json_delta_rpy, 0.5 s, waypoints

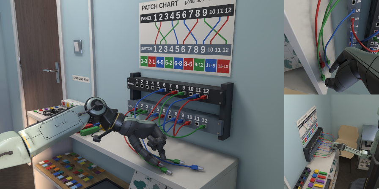R 405 436 43, 73 -19 -66, 31 95 7, 9, tips 20 36 149, 21 75 150, 8 53 90, -13 49 79. Base. Camera 698 -254 411, -45 87 -20, 89 45 0

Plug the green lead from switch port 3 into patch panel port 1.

{"arm": {"position": {"x": 18.9, "y": -4.8, "z": -27.5}, "rotation": {"roll": 0.0, "pitch": -0.3, "yaw": -0.8}, "grip": 0.10, "thumb": {"thumb_x": 0.0, "thumb_y": -2.0, "thumb_z": 0.0}, "index": {"index_x": 0.0, "index_y": 3.0, "index_z": 0.0}, "middle": {"middle_x": 0.0, "middle_y": -0.1, "middle_z": 0.2}, "ring": {"ring_x": 0.0, "ring_y": 0.1, "ring_z": -0.5}}}
